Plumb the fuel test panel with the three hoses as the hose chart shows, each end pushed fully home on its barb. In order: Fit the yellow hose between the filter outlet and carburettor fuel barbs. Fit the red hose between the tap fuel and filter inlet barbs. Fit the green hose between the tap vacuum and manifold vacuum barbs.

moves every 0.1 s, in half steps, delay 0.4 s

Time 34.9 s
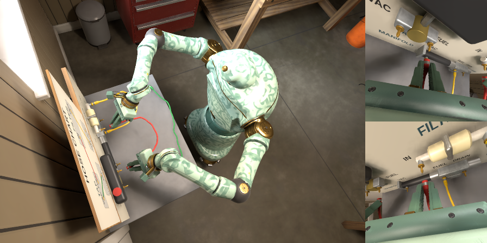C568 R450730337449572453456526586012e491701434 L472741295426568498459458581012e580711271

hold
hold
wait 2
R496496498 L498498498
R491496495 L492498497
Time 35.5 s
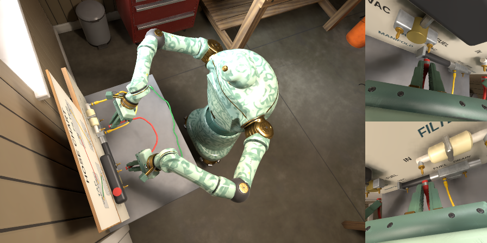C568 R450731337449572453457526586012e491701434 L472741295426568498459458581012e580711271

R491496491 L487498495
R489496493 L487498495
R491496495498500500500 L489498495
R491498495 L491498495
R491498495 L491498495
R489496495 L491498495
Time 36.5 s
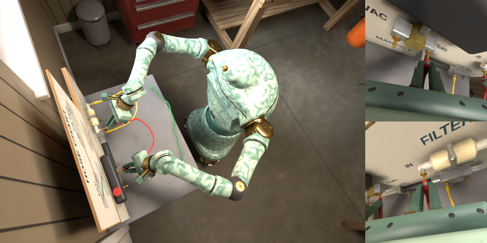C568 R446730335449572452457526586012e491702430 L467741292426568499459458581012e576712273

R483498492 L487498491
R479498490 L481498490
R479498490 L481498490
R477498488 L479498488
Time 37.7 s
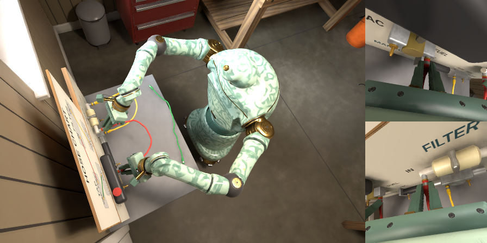C568 R443730333451573453457526586012e492703427 L464741291428569499459458581012e573712275

hold
L506496503500500500500
hold
L502496502
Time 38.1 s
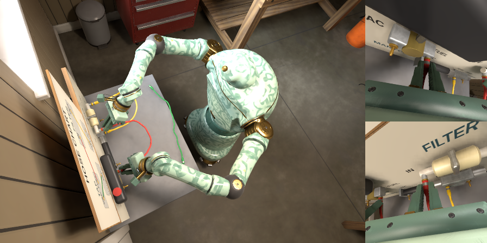C568 R443730333449572452457527586012e491703428 L464741291426567498459458581012e574711274

L504496502500500500500
R504498504
L504496502
L502496502
hold
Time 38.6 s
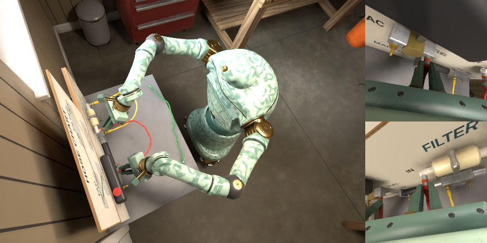C568 R443730333449572452457527586012e491703428 L464741291426567498459458581012e575712274

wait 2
R504498504502500500515 L504496502500500500515
hold
L502498502
R507496505 L506496503
R513492509 L519492504
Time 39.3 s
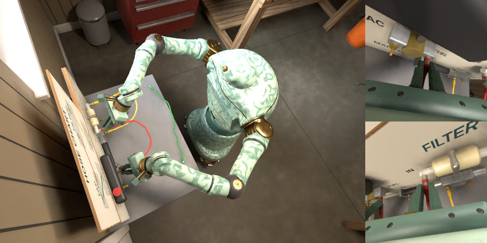C568 R443730333449572452457526586024e491703428 L464741291426567498459457581027e575712274

R524482518500504500500 L533482509500498498500
R535472524500508500500 L545476509498494498500
R540474532504514500500 L550476513498486496500
R538482540506524497509 L552484513497476490509
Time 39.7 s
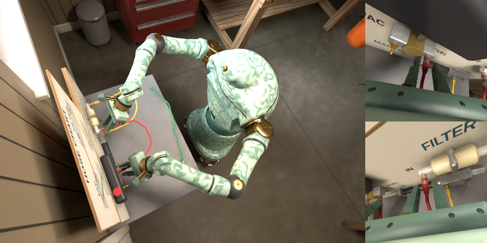C568 R444730334449572453457526586027e491702430 L466740292426567498459458581027e576711274

R536500554508532497500 L556498514495470488500
R536520573508536499500 L562514518493466489500
R537536587510536499500 L566526519493464489500
R538544592510536497500 L571532521493464487500
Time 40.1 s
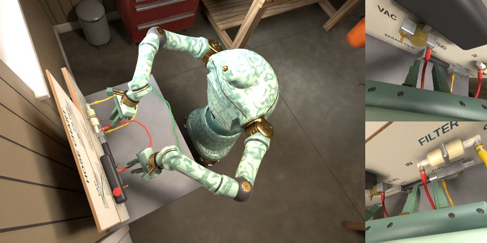C568 R452725341444573460467524591036e493695434 L476735294429570489450461577032e581706272

R538546594510538497500 L573534520493466487500
R538546596510538497500 L573536520495466487500
R541548598510538497500 L573536520495464487500e486468524
R541548598510538497500 L573536520493464487500
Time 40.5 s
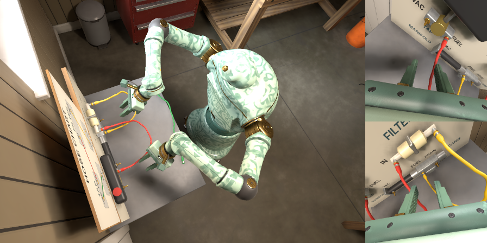C568 R460731358437575480492519598036e494691442 L491740298441574469429469563036e583699274

R538546596510538497500 L571536521493464487500
R538544596510536497500 L571536521493464487500
R540546596512536497500 L573536522493464487500
R540546596510538497500 L573536524495464487500
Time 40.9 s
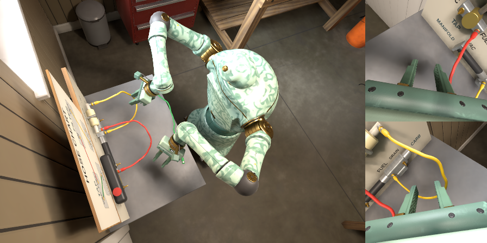C568 R469742379435576503520513597036e495689449 L506748302458577452413479544036e580693278

R540546594510538499500 L573538522495466487500
R540548592510538499500 L571538521495466487500
R534552577510534497500 L560544518495468488500
R524558558508530497500 L544554513495472490500
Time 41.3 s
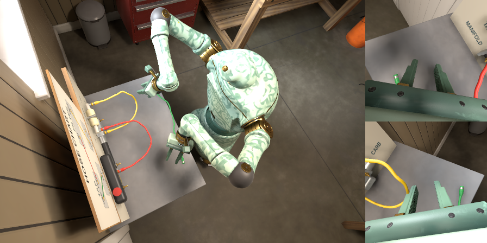C568 R477751400440576524545507589036e495689454 L522756307479577440403489520036e574691284

R516554535506522497500 L525552507497480492500
R508540515504512498500 L510538503497488494500
R504522504502506500500 L504522502
L502508502500498500500
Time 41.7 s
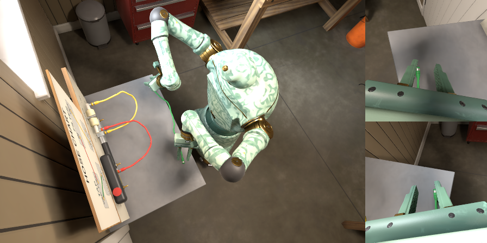C568 R484763416449575543566502575036e493694457 L535766310500575434400497497036e566695289

hold
hold
R502504498500492500500 L500504500500506500500
R503510494500482500500 L498510500500512500500
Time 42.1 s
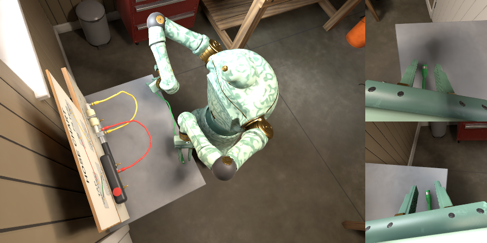C568 R485769418452574547571500571036e491698455 L536772311505574433400500492036e563699290

R507514491500474498500 L498514502500514498500
R507518489500468498500 L498516502500518500500
R507520489500468500500 L498518502500518500500
R507518489500472500500e498502500 L498520502500516500500
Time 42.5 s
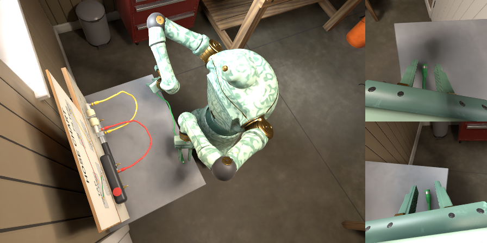C568 R485770417449574544566500575036e491698455 L536773311503574433400500496036e563699289

R505518493498482498500e500506498 L498520502500510500500
R504520498 L500520502
R502518500500498500500 L500516500500502500500
R500512500 L500512500
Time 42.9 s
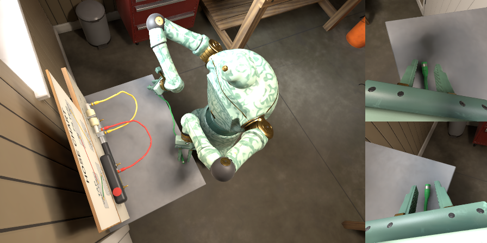C568 R486775415440574531545500589036e491699455 L535778311494574433400500510036e562701289

R500506500 L500508500
hold
hold
R500500500500500498464 L500504500502500500464
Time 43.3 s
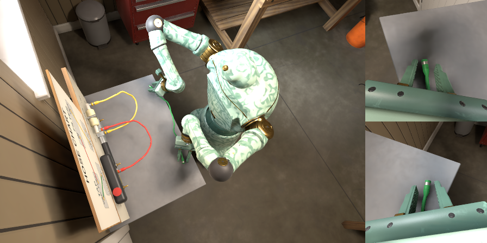C568 R487778414440574529544500590036e490701454 L535780311493574433401500511036e561703289

L502498500
R500498502
hold
L500498500
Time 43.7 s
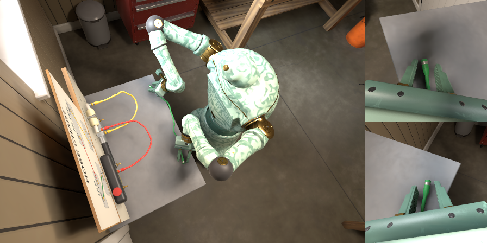C568 R486778414440574529544500590022e490701454 L535780311493574433401500511031e561703290

hold
hold
R502490498 L500488502500502500500
R504478498498496500500 L500474504500504502500
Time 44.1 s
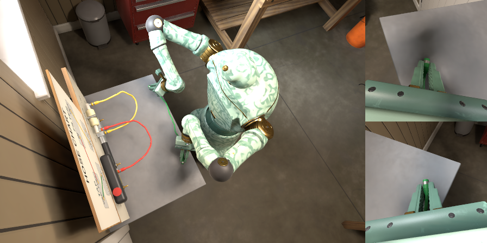C568 R486778415440575529544500590012e490701454 L535780311493574433401500511012e561703289

R505458493496492500500 L499452508502506502500
R507442487494490501500 L495432513502512502500
R511438471492484501500 L493426511500518502500
R515442454490480501500 L491430507500522504500
R519458430490478501500 L489444495502522504500
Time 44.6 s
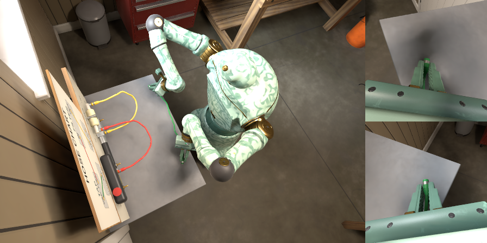C568 R487773414439575526541501591012e491698457 L534774312491575434401499514012e564699289

R522478409490480501500 L490458483502522502500
R523492399490480499500 L491470473502522502500
R523496397490480499500 L491472471502522504500
R525496397490480501500 L493472473502520504500
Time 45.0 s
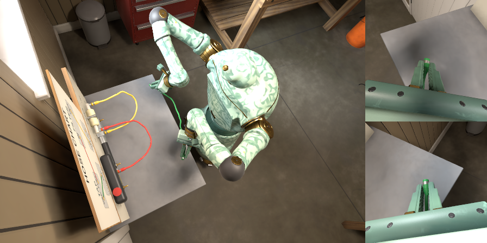C568 R489762406437576514530507595012e494692456 L532761314480575437404497527012e572689287

R527496395490480501500 L493472473500520504500
R525498393490480499500e512506424 L491472471500520504500
R525498393488480499500 L491472471502520504500
R525496395488480499500 L493472471502520504500
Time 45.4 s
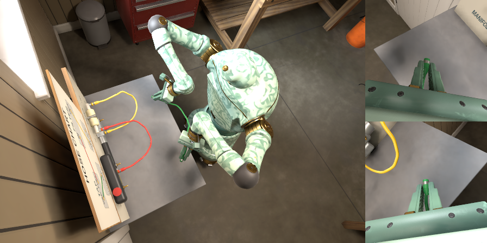C568 R494760384436577500516513598012e493693439 L530754308469576443410495543012e584688280

R525496395488480501500 L493472473502520504500
R525498395490480501500 L493472473502520504500
R525496393490480501500 L493474471502522504500
R525496393488480499500 L491474471502522504500
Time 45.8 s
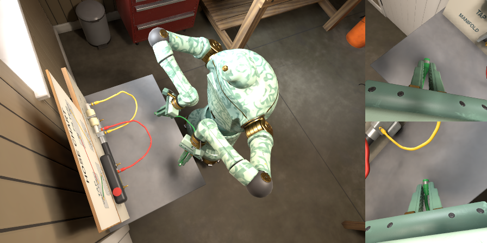C568 R500759361437576485502520598012e496695424 L528748301458576450417491556012e596690273

R523496395488480499500 L491472471502520504500
R511498400488480501500 L483476470502520504500
R496500408488482501500 L470482465502520502500
R467502419490482501500 L451494457500520502500
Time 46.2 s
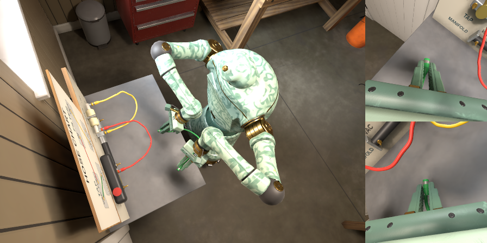C568 R506759337440575471488527596012e500699410 L526742295449575459428488568012e608695267

R440502430490482501500 L432502451500518504500e491518493
R423504438488482499500 L422506448502518504500e477514496
R416504445488482501500 L418506448502518504500e466516498
R417504455490484501500 L419506454501516506500e460514500
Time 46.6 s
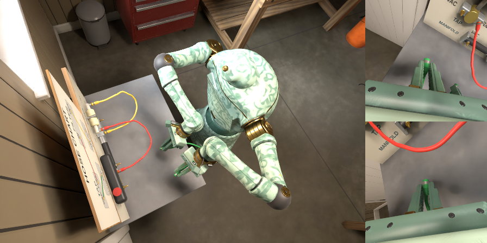C568 R507758316445572458475534591012e502707402 L520738287442575468439486578012e612701265

R420502468492488501500 L422506468500514504500
R425502494494492503500 L429504494500508502500
R431500515 L435500517
R436498527 L439496529498500502500
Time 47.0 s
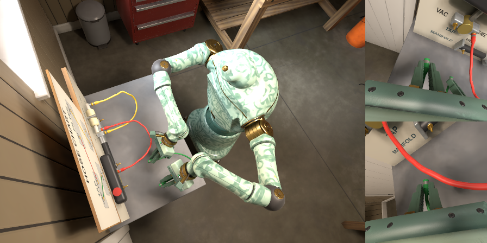C568 R490759303452569447464540584012e499716403 L503739276437574478451483585012e605704265

R443498528500500500500 L445496530
R458500521 L460500522
R475498513 L475498515
R489498507 L491498507
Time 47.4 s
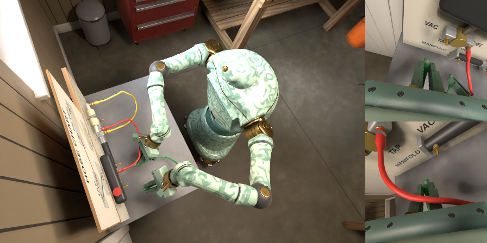C568 R473760303454567442459542581012e495720408 L486740276435573482456483588012e592703268

R496498504 L498498504
hold
hold
hold
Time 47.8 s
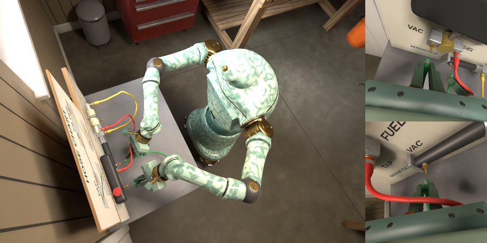C568 R466760306454567442459542581012e494721411 L480740279435573481455483588012e586703271

R500502498 L498498500
R495506494 L494498499
R493508493 L492500497
R493506493 L492498497
R495504492 L492498499
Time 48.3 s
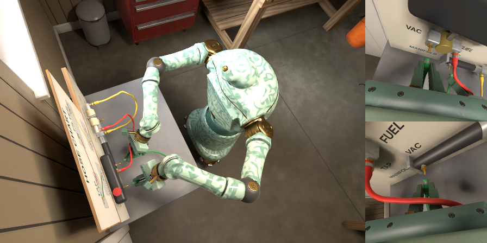C568 R466760306454567442459542581012e494721411 L480740279434573481456482588012e585703271

R493500495 L494498499
R492500497 L492498497
R490498497 L489496495
R489498495 L489498495
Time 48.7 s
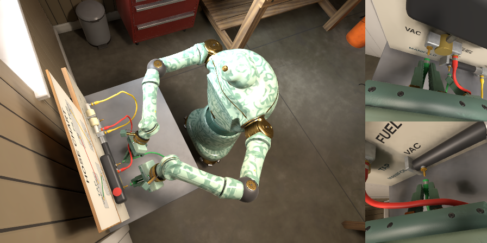C568 R464762304454568442460542581012e495723409 L477741279435573481456483588012e584703272

R491498495 L491498495
R496498496
hold
hold
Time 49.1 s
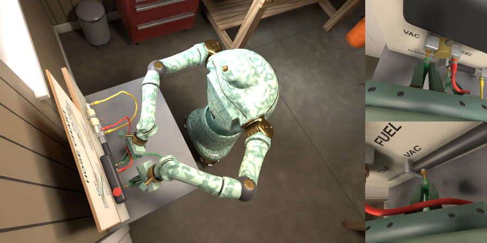C568 R462762304454568442460542581012e495724407 L475741278435573481455482588012e582703273

R491498495 L492498497
R485498492 L485498494
R481496490498500502500 L481496490
R481496490 L481496490
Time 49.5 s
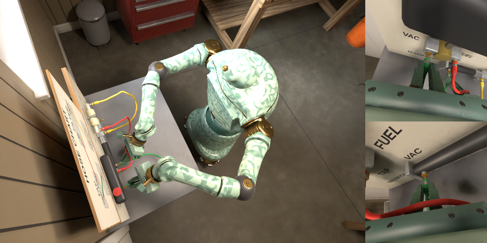C568 R461762303454568442460542581012e496724407 L475741277435574482455482588012e581703273

R477496488 L479496488
R474496487 L477498488
R476496486 L477498488
R483496490 L483498492
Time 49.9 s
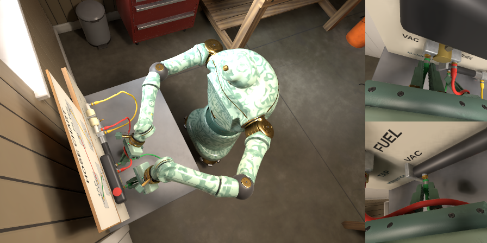C568 R460763303455569443460542582012e497725405 L473741276436575482455482588012e579704274

R489496493 L489498495
R496496496 L498498498
R502496500 L502498502
R504496502 L504498504
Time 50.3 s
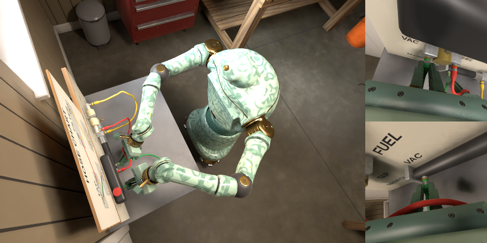C568 R459763302456569443460541582012e497725404 L472741276436575482455483588012e578704275

R504496502 L504498504
L504498504
hold
hold
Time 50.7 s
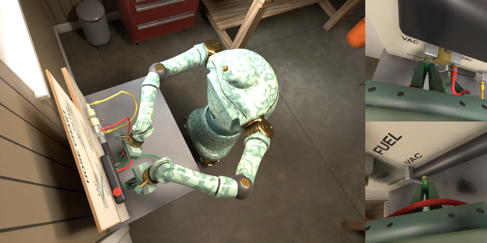C568 R459763302454568442460542581012e496724406 L472741276435573481455483588012e580704273

R506496501500500500515 L504498504500502500515
hold
R506496501
hold
hold
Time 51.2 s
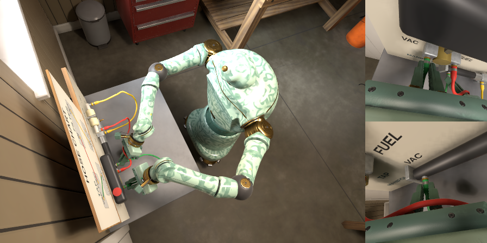C568 R459763302454567442459542581012e496724406 L472741276434573481456483588026e580704273

hold
R502498504 L506496501
R509492509 L513492505e510486499
R522484520 L523484510e518482496
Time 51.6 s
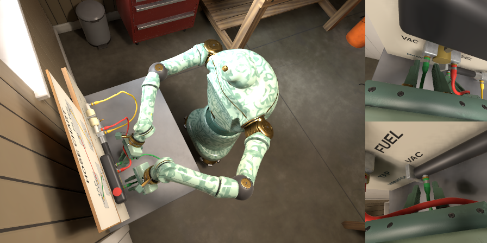C568 R460762302454567442459542581027e496724406 L473741276434573482456483588027e580704273

R537478530 L534476515
R554478538502500500500 L536476514
R571480543504498500500e487458534 L530482513
R581482544504498500500e491458531 L523484510
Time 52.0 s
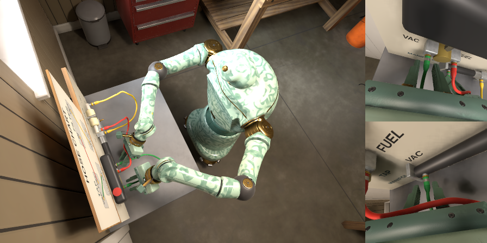C568 R462761304454567442459542581027e495723408 L475739277434573482456483588027e583702273

R585484545506498501500 L519486508500502498500
R585484547506498501528 L525480507498502498528
R586486551508496503500 L537470504498502498500
R586488553513496505500 L550458501496504498500
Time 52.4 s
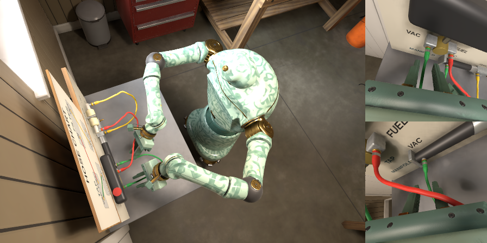C568 R478755314453567443458540581027e492715416 L482734280434573482456483588027e588700271

R586490553515496506500 L566448499496506496500
R584494553515494506500e518450498 L572440496494508497500
R580494554515494506500 L572440496494508497500
R567494545513494507500 L560450498496506496500
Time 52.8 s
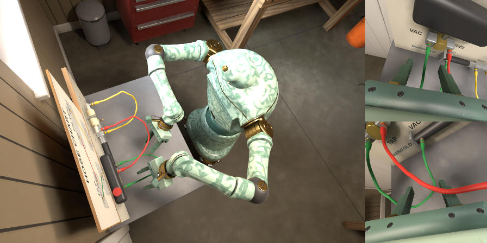C568 R495753323453569445455535582055e492707420 L489729280434573481458485590055e594697270

R548496531511496505500 L542464498498504496500
R526500517 L522480500
R511500507 L508492499
hold
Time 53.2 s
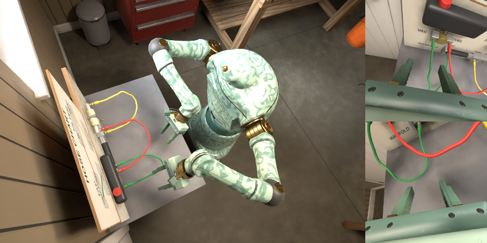C568 R511751334451571449449524583055e496697419 L504716279435573482463490592055e607694268

L502498502
L502498502
hold
hold
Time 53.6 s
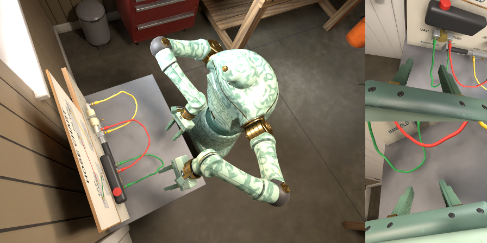C568 R515751336451572451449522583055e498695418 L507714279435574482463491593055e609694268

hold
hold
hold
hold
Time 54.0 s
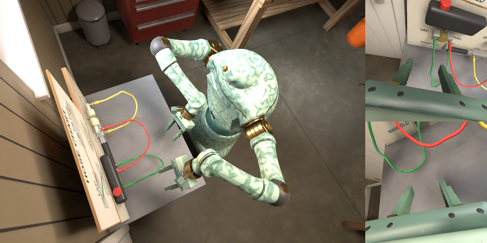C568 R515751336451572451449522583055e498695418 L507714279435574482463491593055e609694268

hold
hold
hold
hold
